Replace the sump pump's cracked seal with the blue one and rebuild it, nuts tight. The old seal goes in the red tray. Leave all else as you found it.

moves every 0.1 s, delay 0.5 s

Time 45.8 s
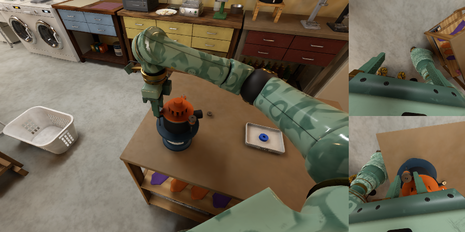C548 R486595342501600500525499597034e554559330 L372556274500600499592500538110e366520205 E477548

R501499500500561499500
R500499499500561500500
R500499499500561500500
R500499500500561500500
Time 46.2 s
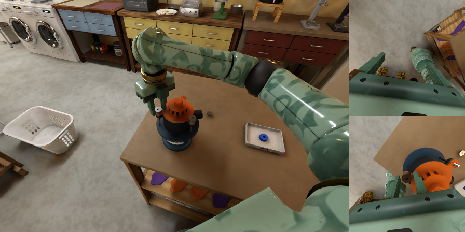C548 R485595342501600500584499554034e556552332 L372556274500600499592500538110e366520205 E477548

R500499500500561500500
R500499499500561500500
R500500499500561499500e499487500
R500500500500560499500
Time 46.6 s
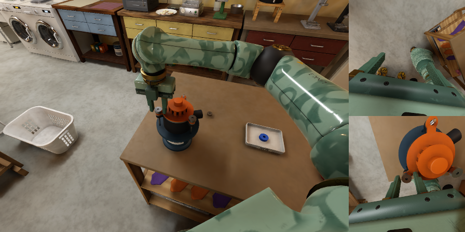C548 R485595342501600500595499467034e557545333 L372556274500600499592500538110e366520205 E477548

R500500500500560500500
R500499500500561500500
R501499499500561500500
R500499499500561500500
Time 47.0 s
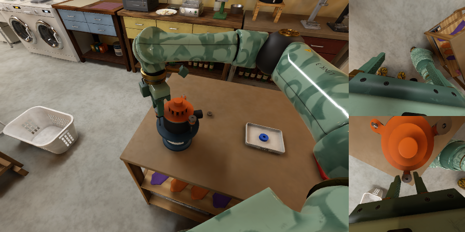C548 R485595342501600500544500410034e557537333 L372556274500600499592500538110e366520205 E477548

R500499499500561500500
R500499500500561500500
R500499499500561500500
R500499499500558500500
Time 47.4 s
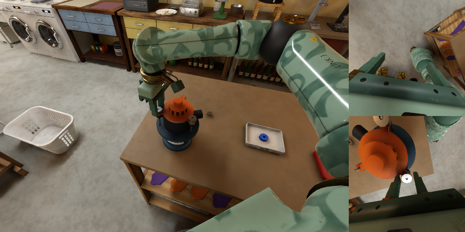C548 R485595342501600500447501415034e557531333 L372556274500600499592500538110e366520205 E477548

R500499500500551500500
R500499500500537500478
R500500500500518500500
R500500500
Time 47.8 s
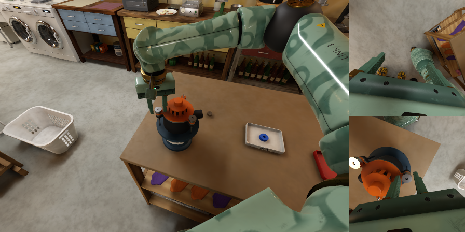C548 R485595342501600500401501489034e555523332 L372556274500600499592500538110e366520205 E477548

hold
R500500500500489500500
R500500500500471500500
R500500500500455500500
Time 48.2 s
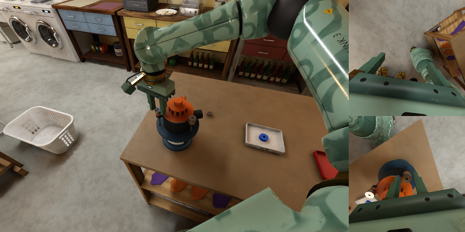C548 R485595342501600500418501558025e554517330 L372556274500600499592500538110e366520205 E477548

R500500500500446500500
R500500500500441500500
R500500500500439500500
R500500500500438501500
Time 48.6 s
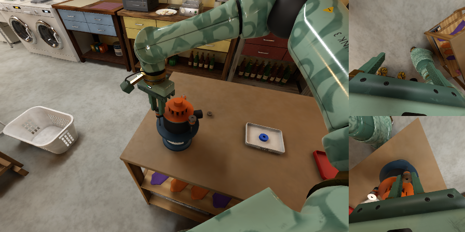C548 R485595342501600500418501557025e553517330 L372556274500600499592500538110e366520205 E477548

R500500500500438501500
R500500500499439501500
R500500500499439500500
R500500500499439501500
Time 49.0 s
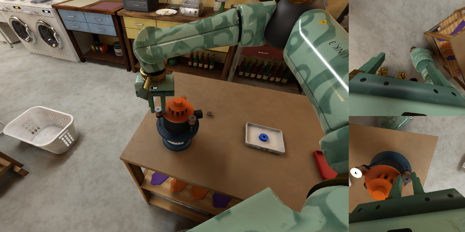C548 R485595342501600500401501486025e555524332 L372555274500600499592500538110e366520205 E477548

R500500499499439501500
R500500499500439501500
R500500499500439501500
R500500499499439500500
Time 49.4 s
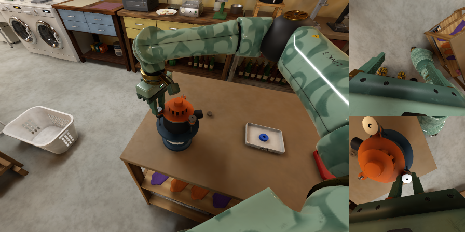C548 R486594342501600501441501420025e557531333 L372555274500600500592500538110e366520205 E477548

R500500499499439500500
R500500499499439500500
R500500499499439500500
R500500499499439500500e497520497
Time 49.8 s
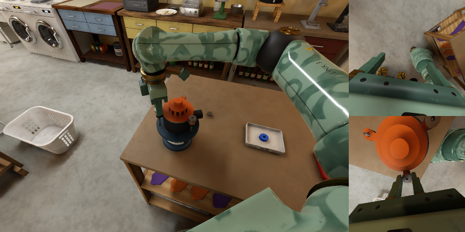C548 R486594342501600501536500407025e557538333 L372556274500600499592500538110e366520205 E477548

R501500499500439500500
R501500499500439501500
R501500499499439501500
R501500499499442500500
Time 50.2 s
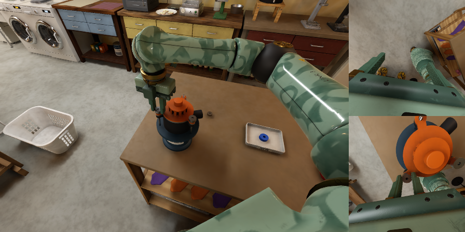C548 R485594342501600500595499470025e557545333 L372556274500600499592500538110e366520205 E477548

R501500499499448500500
R501500499499463501510e497514496
R501500499499482501500
hold
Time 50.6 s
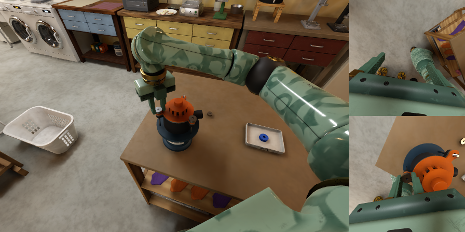C548 R485595342501600501583499556025e556553331 L372556274501600499592500538110e367520205 E477548

hold
hold
hold
hold
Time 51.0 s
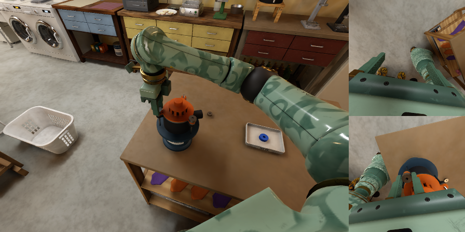C548 R485595342501600500524499597035e554559330 L372556274501600499592500538110e367520205 E477548

R501499500501519499500
R501499500501539499500
R500499500500552500500
R500500499500557500500e504486503
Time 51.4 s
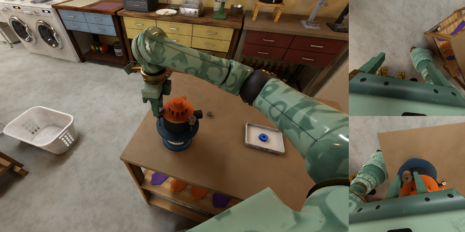C548 R485595342501600500520500598035e554560330 L372556274500600499592500538110e366520205 E477548

R500499500500560500500
R500499500500561500500
R501499500501561500500
R500500499501561500500
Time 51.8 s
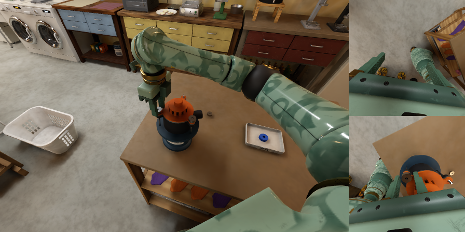C548 R486595342501600500554499584035e554557331 L372556274500600499592500538110e366520205 E477548

R500499499500561500500
R500499499500561500500e502487501
R501499500500561500500
R500499500500561500500
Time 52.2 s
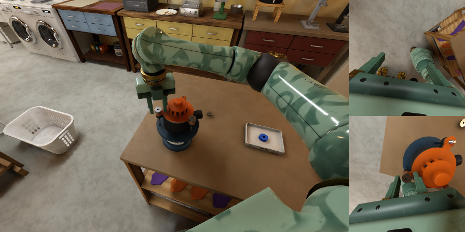C548 R485595342501600500599499512035e556550332 L372556274500600499592500538110e366520205 E477548

R500499500500561500500
R500500499500561500500
R500500499499561500500
R500499499499561500500
